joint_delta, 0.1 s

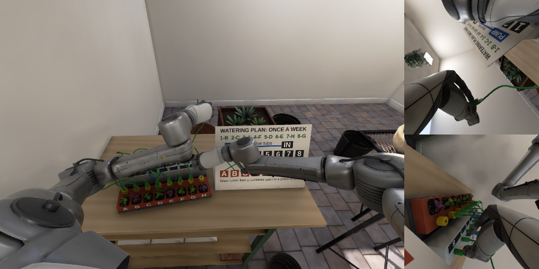R joints 75 18 -102 77 -8 21 19, 547 238 136, 39 63 -67, -81 58 7, 16, tips 15 28 135, 16 73 136, 7 47 80, -11 44 71. L joints 24 47 -35 129 -12 -67 -12, 650 285 337, 76 57 -31, -62 78 -7, 0, tips 18 -39 122, 19 -61 123, 7 -49 67, -11 -47 60. Torso joints 809. Base. Head 24 42. Camera 133 37 714, 68 30 -67, 41 -91 0

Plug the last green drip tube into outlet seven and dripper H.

R508581502590482495510499t500500499i500500500m500500500r500500500 L478467477500437468508500t503488495i502511495m500500500r500500500 B500500500 E500500
